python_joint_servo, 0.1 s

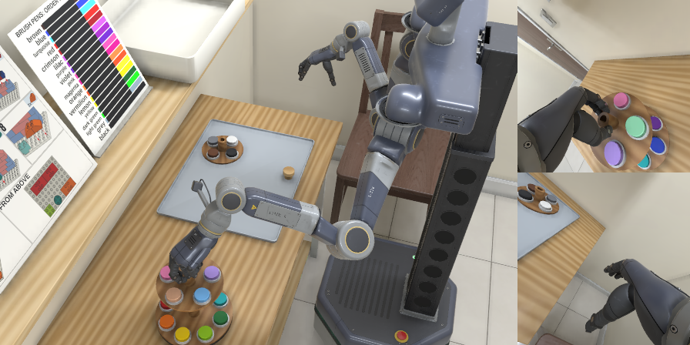R joints 6 13 33 119 16 -100 -33, 402 -341 118, 0 0 -100, 100 0 0, 96, tips 15 -12 123, 21 106 124, 4 106 125, -13 107 122, -28 104 102. L joints 75 64 -56 75 30 -80 36, 485 616 190, 1 2 -100, -59 -81 -2, 21, tips 14 -28 124, 23 -64 125, 5 -65 125, -10 -43 56, -22 -42 51. Torso joints 556. Base. Camera 63 1384 1357, 22 -68 -70, -95 -31 0
right.servo_j([0.098, 0.220, 0.576, 2.079, 0.284, -1.742, -0.570])
right.gripper.move(0.096)
right.move_thumb(0.015, -0.012, 0.123)
right.move_index(0.021, 0.106, 0.124)
right.move_middle(0.004, 0.106, 0.125)
right.move_ring(-0.013, 0.107, 0.122)
right.move_little(-0.028, 0.104, 0.102)
left.servo_j([1.309, 1.118, -0.983, 1.306, 0.529, -1.405, 0.622])
left.gripper.move(0.021)
left.move_thumb(0.014, -0.028, 0.124)
left.move_index(0.023, -0.064, 0.125)
left.move_middle(0.005, -0.065, 0.125)
left.move_ring(-0.010, -0.043, 0.056)
left.move_little(-0.022, -0.042, 0.051)
torso.move(0.556)
base.move(0.000, 0.000, 0.000)

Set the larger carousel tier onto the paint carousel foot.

left.servo_j([1.314, 1.059, -1.003, 1.295, 0.485, -1.356, 0.633])
left.gripper.move(0.007)
left.move_thumb(0.015, -0.051, 0.116)
left.move_index(0.022, -0.052, 0.121)
left.move_middle(0.005, -0.052, 0.120)
left.move_ring(-0.011, -0.042, 0.056)
left.move_little(-0.021, -0.041, 0.051)
